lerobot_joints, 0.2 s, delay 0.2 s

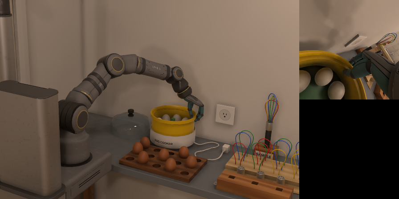R joints 2 54 -31 62 -3 45 51, 602 -248 957, -4 3 -100, 41 -91 -5, 0, tips 14 33 105, 18 45 105, 5 45 105. Torso joints 576. Base. Camera -1160 -934 1701, 84 43 -33, 47 -88 3
{"j1.pos": 1.5, "j2.pos": 53.9, "j3.pos": -30.7, "j4.pos": 62.5, "j5.pos": -2.8, "j6.pos": 45.4, "j7.pos": 50.8, "grip.pos": 0, "thumb_x.pos": 14.0, "thumb_y.pos": 33.1, "thumb_z.pos": 104.6, "index_x.pos": 17.5, "index_y.pos": 45.1, "index_z.pos": 104.8, "middle_x.pos": 5.2, "middle_y.pos": 44.6, "middle_z.pos": 105.3, "t1.pos": 576.3, "forward.pos": 0.0, "left.pos": 0.0, "turn_left.pos": 0.0}

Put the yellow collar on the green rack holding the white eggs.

{"j1.pos": 1.6, "j2.pos": 53.8, "j3.pos": -30.6, "j4.pos": 62.4, "j5.pos": -2.7, "j6.pos": 45.5, "j7.pos": 50.7, "grip.pos": 12, "thumb_x.pos": 13.9, "thumb_y.pos": 25.9, "thumb_z.pos": 104.7, "index_x.pos": 17.0, "index_y.pos": 52.4, "index_z.pos": 104.8, "middle_x.pos": 5.0, "middle_y.pos": 51.8, "middle_z.pos": 105.4, "t1.pos": 576.3, "forward.pos": 0.0, "left.pos": 0.0, "turn_left.pos": 0.0}
